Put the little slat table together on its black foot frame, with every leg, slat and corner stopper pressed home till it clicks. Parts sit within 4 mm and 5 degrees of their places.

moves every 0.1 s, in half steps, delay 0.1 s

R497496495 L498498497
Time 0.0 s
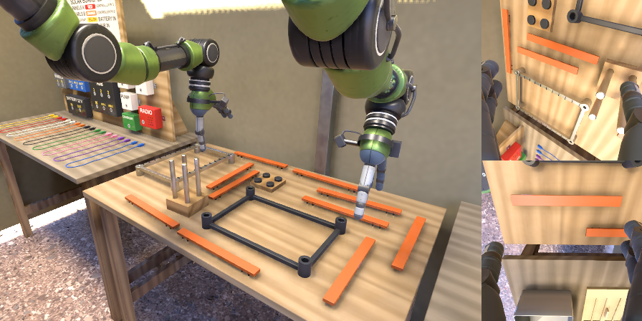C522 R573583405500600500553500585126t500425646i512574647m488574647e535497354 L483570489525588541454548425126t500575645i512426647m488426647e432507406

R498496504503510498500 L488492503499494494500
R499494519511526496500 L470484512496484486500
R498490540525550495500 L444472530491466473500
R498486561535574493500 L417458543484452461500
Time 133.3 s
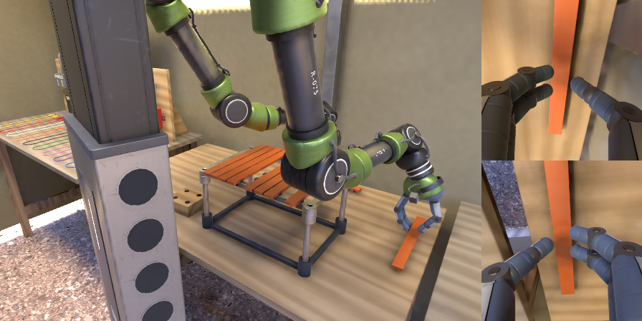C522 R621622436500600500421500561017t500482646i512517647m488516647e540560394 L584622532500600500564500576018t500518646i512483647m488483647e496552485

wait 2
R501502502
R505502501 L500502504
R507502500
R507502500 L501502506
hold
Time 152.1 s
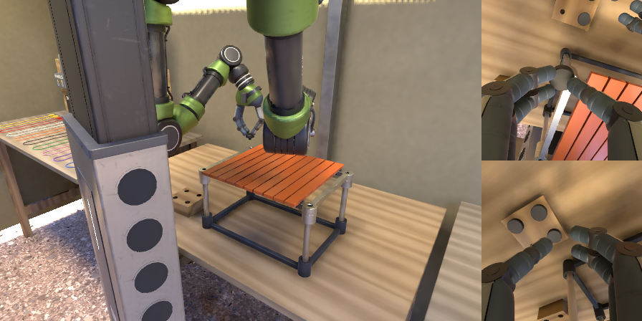C522 R541609523498600498544499410019t500481645i512518646m488518647e530550426 L511576507501600502589500455011t500514644i512485646m488486646e447564458

R485584550503516498500 L504502467497504502500
R490554531503510498500 L502504480
hold
L502504499
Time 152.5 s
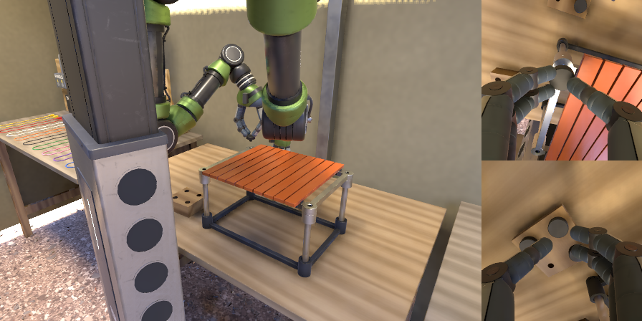C522 R539619529499600500538500408019t500481645i512518646m488518647e530545432 L511576502500600500589500454011t500514644i512485646m488486646e445564457

hold
hold
R499504503
L500506504
R499508503 L501518502
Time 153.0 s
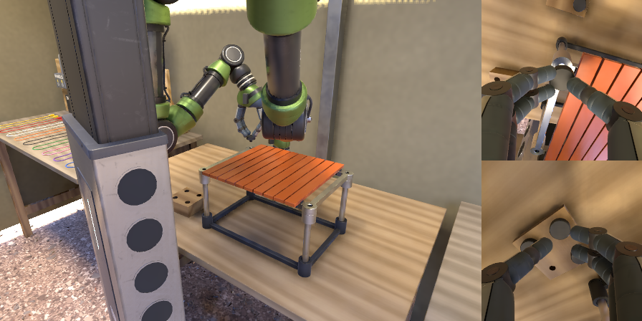C522 R539620529500600500538500408019t500481645i512518646m488518647e529546432 L511576502500600500589500453011t500514644i512485646m488486646e445564457

R500512504 L501530502
R499516505 L501538502
R499518505 L499540503
R499518505 L499536503
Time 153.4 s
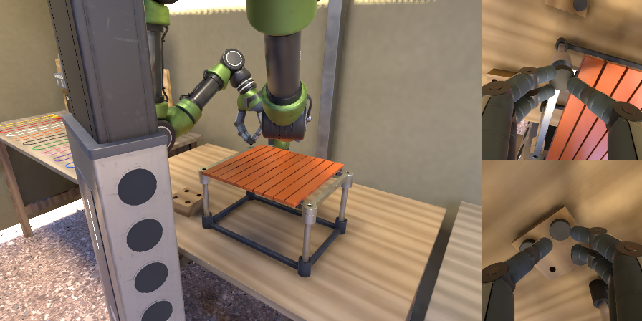C522 R538621529500600500538500408019t500481645i512518646m488518647e529545432 L511581502500600500589500453011t500514644i512485646m488486646e443563455

R500518504 L499532503
R500518504 L501530502
R500518504 L501530502
R500518504
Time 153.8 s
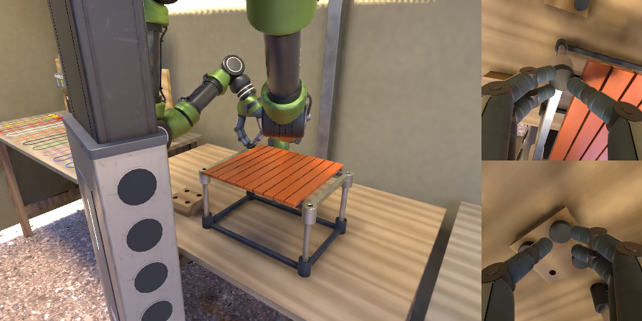C522 R538623529500600500538500408019t500481645i512518646m488518647e530544433 L511584502500600501589500453012t500514644i512485646m488486646e442563453

R501520506
R501526506 L500512504
R501530506 L500504504
R501528506 L499502503
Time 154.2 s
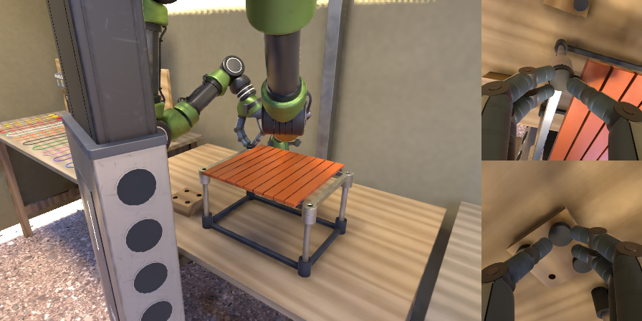C522 R538626530500600500538500408019t500481645i512518646m488518647e530543435 L511584502500600501588500453012t500514643i512485646m488485646e442563453

R500524504 L499502503
R500516504
hold
Rt500501500
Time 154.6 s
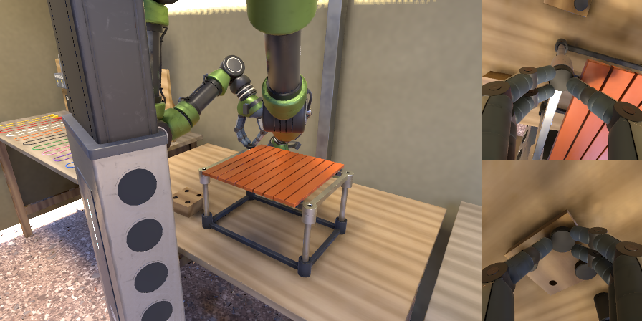C522 R538628530500600501538501408019t500482645i512518646m488518647e530542436 L511584502500600500589500453012t500514643i512485646m488485646e442563453

hold
Ri500499500
hold
Rt500504499i500497500m500496499
R500508500497500499500t500505498i500496499m500495498
R501504502
R501502502
R501502502m500496499
R501502502
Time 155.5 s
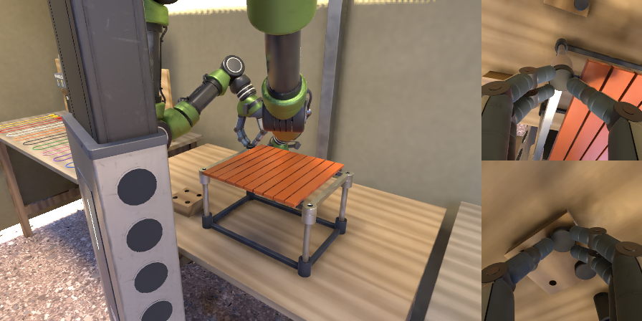C522 R538628530500600500538500408015t500484644i512516646m488516646e530542436 L511584502500600500589500453012t500514643i512485646m488485646e442563453

hold
Rt500502499i500498499m500497499
Rt500503499
Rt500504499i500497499m500496499
Rt500505499i500496499
Rt500506498m500495498
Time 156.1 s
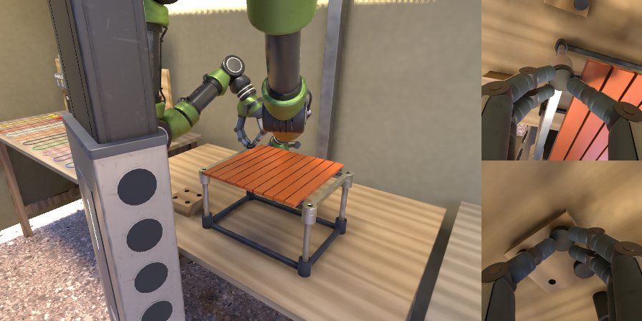C522 R538628530500600500538500408012t500486644i512515646m488515646e530543436 L511584502500600500589500453012t500514643i512485646m488485646e442563453

Ri500495498m500494498
Rt500507498i500494498m500493498
Rt500508497
R500506504t500509496i500493497m500492497
Rt500510496i500492497
Rm500491497
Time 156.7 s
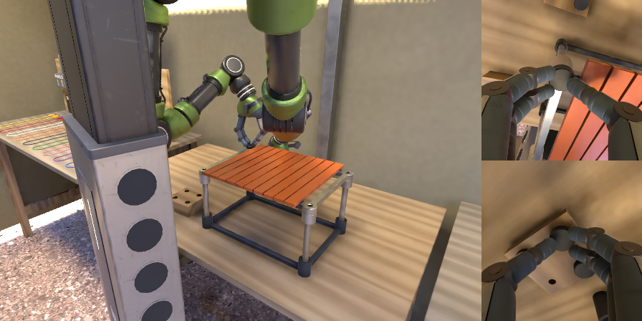C522 R538628530500600500538500408012t500486644i512515646m488515646e530543436 L511584502500600500589500453012t500514643i512485646m488485646e442563453

Rt500511495i500491496m500490496
hold
Rt500513495i500489496m500489496
Rt500513494m500488495
hold
Rt500515493i500487495m500487494 L500504504t500490497i500509497m500509497
R500504504m500486494 Lt500496499i500505498m500504498
R500496504i500488495m500487495 L500502504t500502501i500499500m500499500
R500486504t500513494i500489495m500488495 L501494502t500504502i500498500m500497500
R502466503i500489496 L500482504t500505502i500497501
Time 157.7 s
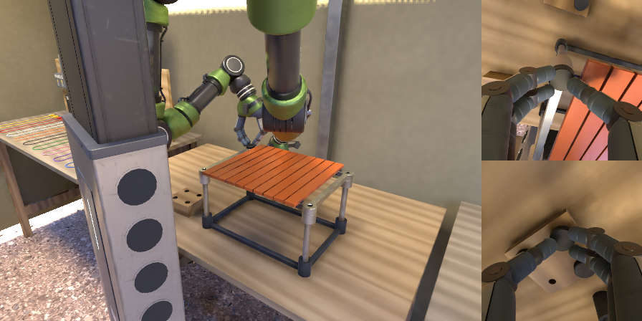C522 R538627530500600500538500408012t500486644i512515646m488515646e530543435 L511584502500600500589500454013t500515644i512485646m488485646e442563454

R504444495t500512495i500490496m500489496 L501468509498498501500t500505502
R517422477500504500500 L502468527498492501500t500502500i500499500
R533408444500508500500t500511495m500490496 L505482548500486500500
R551400416500512500500i500491496 L510506566500478500500t500499500
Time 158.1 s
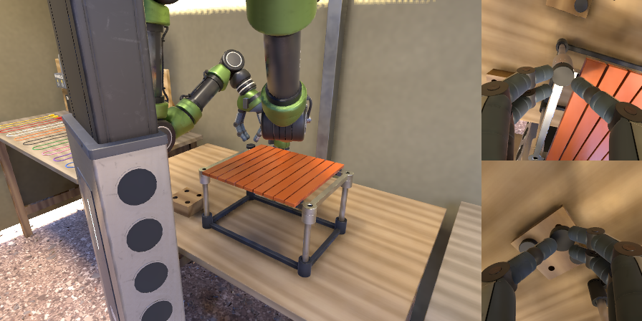C522 R540616527500600500537500407012t500486644i512515646m488515646e529548428 L511579504500600500590500456019t500519645i512483646m488483646e445564457

R561396393498514501500 L515530574500474500500
R567396381497516499500 L519550572500470500500
R569396375497516499500t500510496 L524562569500468500500
R570400372497516499500i500491497 L525572564501466502500
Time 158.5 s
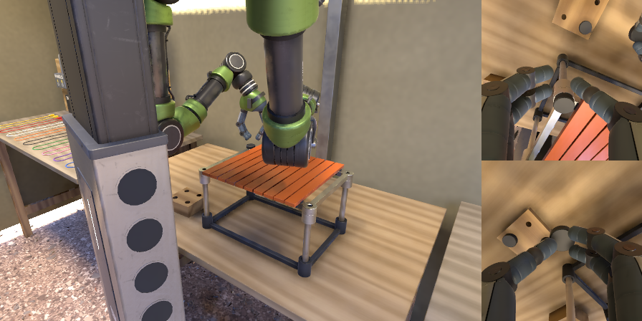C522 R550599509500600501529501404012t500486644i512515646m488515646e530557412 L514585515500600499595500470019t500518646i512483646m488483646e449564460

R571402371497516499500 L529578562501466502500
R572406369498518501500 L530584561502464499500
R573410366498518501500 L532588560502464499500
R572420360498520501500 L532592560502464499500
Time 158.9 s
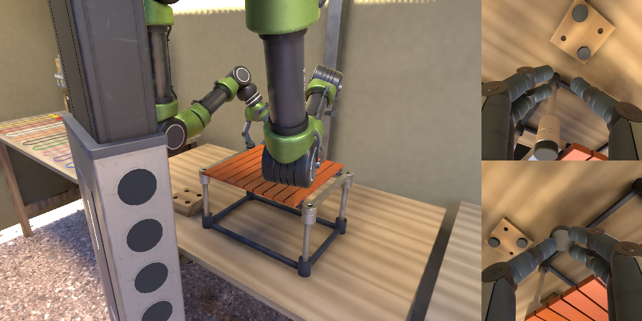C522 R561584489500600501520501402012t500486644i512515646m488515646e530561400 L519597524500600499599500489018t500518646i512483646m488482646e451564463

R570432353497520499500 L533596562502462499500
R568454353497518499500 L535596561502462499500
R561480354497518499500 L533596557502462499500
R551502372498516501500 L529584550502468499500
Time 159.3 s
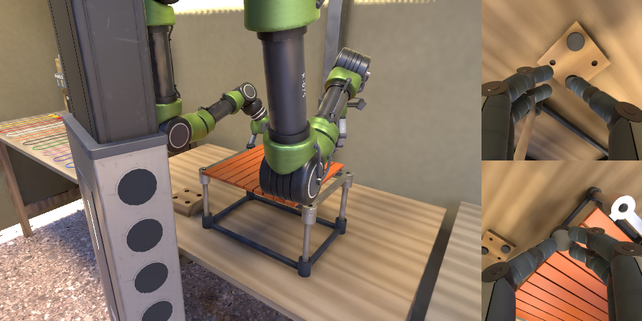C522 R571575465500600501510501401012t500486644i512515646m488515646e528563389 L524611533500600499600500509018t500518646i512483646m488482646e454564466

R539516399498514501500 L524568542502474499500
R526518432 L515548530502482499500
R516514463
R508508486497502499500
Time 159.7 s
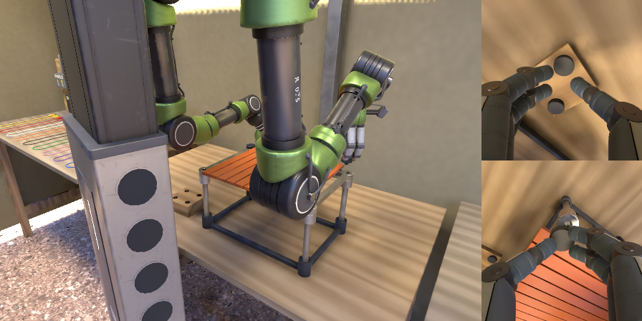C522 R576577452500600501504501400012t500486644i512515646m488515646e524564382 L527620539500600499598500521018t500518646i512483646m488482646e456564469

R503504498
hold
L501504502
hold
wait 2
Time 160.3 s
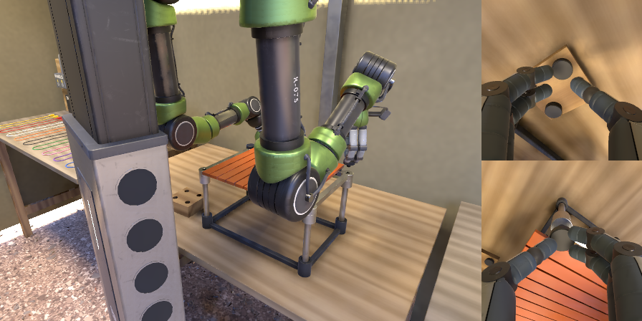C522 R576577451500600500504500400012t500486644i512515646m488515646e524564382 L527620539500600500598500521018t500518646i512483646m488482646e456564469

L501504502
R502500503
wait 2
R499502503
hold
L499504503
R499504503
R500514504 L499508503
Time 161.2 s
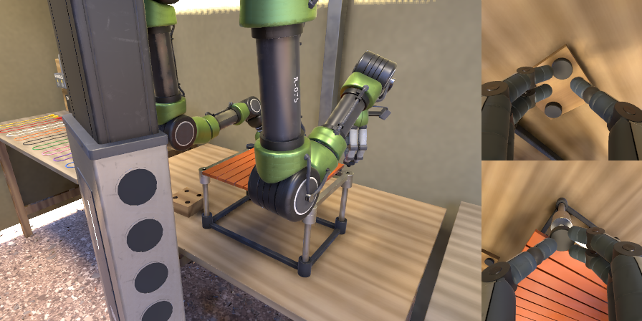C522 R576577451500600500504500400012t500486644i512515646m488515646e524564382 L527620539500600500598500521018t500518646i512483646m488482646e456564469

R499526505498500501500 L501512502
R499536505 L501516502
R499538503 L501516502
R499536503 L501516502
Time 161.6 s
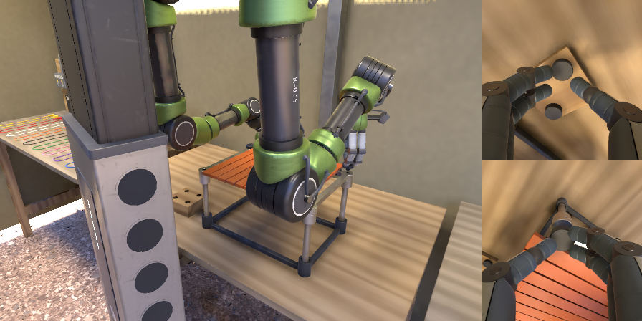C522 R576581451500600500504500400012t500486644i512515646m488515646e523564381 L527622539500600500598500522018t500518646i512483646m488482646e456564469

R501532502 L501516502
R501530502 L500516500
R501526502 L500516500
R499526503 L501516502501500502500
